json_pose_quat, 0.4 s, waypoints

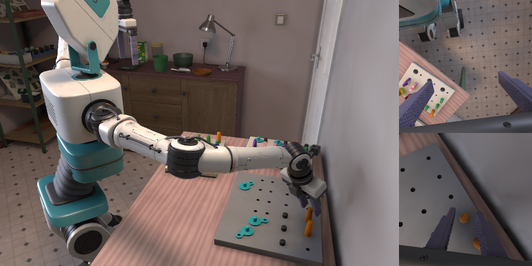R 533 -634 881, 46 1 -89, 2 -100 0, 40. L 309 209 1214, 0 0 -100, 0 100 0, 128. Camera -212 -1112 1555, 50 74 -45, 83 -56 0
{"right": {"position": [0.533, -0.634, 0.881], "rotation": [0.004, -0.972, -0.008, -0.235], "gripper": 0.040}, "left": {"position": [0.309, 0.209, 1.214], "rotation": [0.000, 0.000, 1.000, -0.002], "gripper": 0.128}}

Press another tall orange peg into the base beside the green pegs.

{"right": {"position": [0.533, -0.633, 0.843], "rotation": [0.003, -0.972, -0.009, -0.235]}, "left": {"rotation": [0.000, -0.001, 1.000, -0.001]}}
